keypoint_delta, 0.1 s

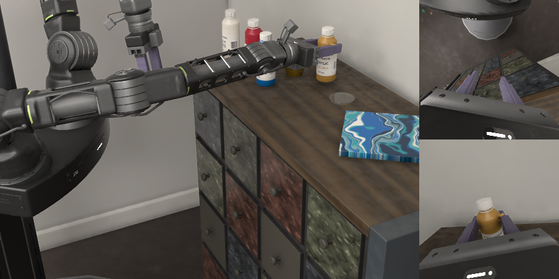R 291 666 1680, 78 14 61, 62 -1 -79, 50. L -175 714 1588, 14 98 -10, 32 5 95, 56. Camera 772, -2 49 87, 100 4 0

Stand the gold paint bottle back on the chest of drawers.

R500508500506501494498501503 L500500500
